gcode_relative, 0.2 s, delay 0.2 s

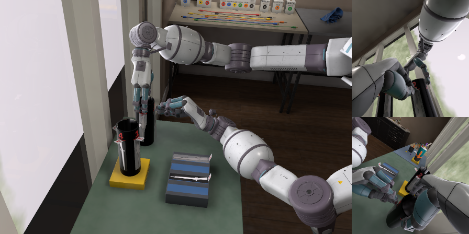R 864 -391 192, -2 0 -100, 39 92 -1, 67, tips 22 11 153, 30 99 155, 6 98 155. L 803 -363 167, 92 -35 -20, -26 -13 -96, 0, tips 22 -51 153, 25 -68 155, 9 -56 78. Camera 1044 612 846, -24 -78 -58, -96 27 4

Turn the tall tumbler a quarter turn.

T1 G91 G1 X-0.2 Y0.0 Z-1.2 A0.0 B0.0 C0.0 S52.3
T2 G91 G1 X-3.1 Y1.3 Z-1.3 A-1.0 B-2.1 C0.0 S0.0
